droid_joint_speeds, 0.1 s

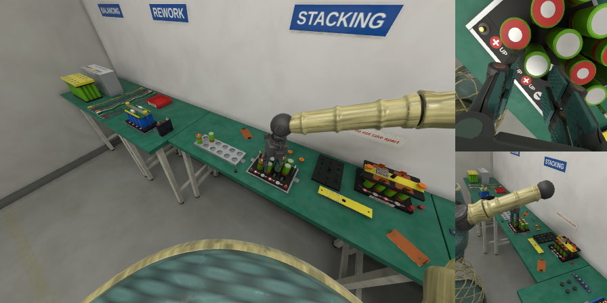R joints 116 38 55 118 -79 -66 58, 635 -113 85, 0 -1 -100, 24 -97 1, 39. Torso joints 592. Camera 131 13 644, 70 12 -70, 17 -99 0

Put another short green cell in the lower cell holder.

[0.11, -0.02, 0.22, -0.07, 0.23, -0.23, -0.05, 0.65, -0.003]
